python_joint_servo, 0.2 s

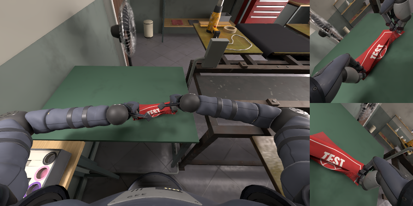R joints 62 41 -83 120 29 -77 73, 494 -100 28, 3 0 -100, 99 14 3, 0, tips 18 34 124, 22 49 125, 6 49 126, -13 49 122, -28 51 110. L joints 60 43 -86 129 25 -83 79, 444 99 30, 3 0 -100, -99 13 -3, 0, tips 16 -41 125, 21 -54 127, 4 -50 124, -13 -49 122, -28 -51 110. Torso joints 691. Base. Head 0 52. Camera 125 0 556, 62 0 -79, 0 -100 0
right.servo_j([1.076, 0.719, -1.453, 2.090, 0.501, -1.350, 1.283])
right.gripper.move(0.000)
right.move_thumb(0.018, 0.034, 0.124)
right.move_index(0.022, 0.049, 0.125)
right.move_middle(0.006, 0.049, 0.126)
right.move_ring(-0.013, 0.049, 0.122)
right.move_little(-0.028, 0.051, 0.110)
left.servo_j([1.048, 0.750, -1.495, 2.252, 0.433, -1.448, 1.384])
left.gripper.move(0.000)
left.move_thumb(0.016, -0.041, 0.125)
left.move_index(0.021, -0.054, 0.127)
left.move_middle(0.004, -0.050, 0.124)
left.move_ring(-0.013, -0.049, 0.122)
left.move_little(-0.028, -0.051, 0.110)
torso.move(0.691)
base.move(0.000, 0.000, 0.000)
head.move(0.000, 0.907)

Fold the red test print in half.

right.gripper.move(0.021)
right.move_thumb(0.015, 0.027, 0.124)
right.move_index(0.021, 0.067, 0.126)
right.move_middle(0.004, 0.066, 0.126)
right.move_ring(-0.013, 0.067, 0.122)
right.move_little(-0.028, 0.067, 0.109)
left.servo_j([1.049, 0.750, -1.496, 2.253, 0.433, -1.448, 1.384])
left.gripper.move(0.019)
left.move_thumb(0.015, -0.026, 0.124)
left.move_index(0.021, -0.065, 0.126)
left.move_middle(0.004, -0.067, 0.126)
left.move_ring(-0.013, -0.066, 0.122)
left.move_little(-0.028, -0.070, 0.110)
head.move(-0.003, 0.907)
